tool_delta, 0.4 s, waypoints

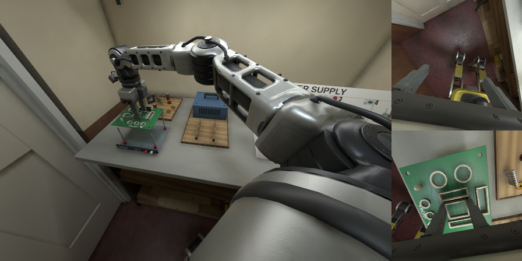R -230 313 461, 0 100 0, 17 0 99, 42. L -305 84 -34, 0 100 0, 74 0 67, 110. Base. Head -42 42. Camera 450, 0 67 75, 100 0 0

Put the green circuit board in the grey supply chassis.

R499499510500500500490 L500500500 B500500500
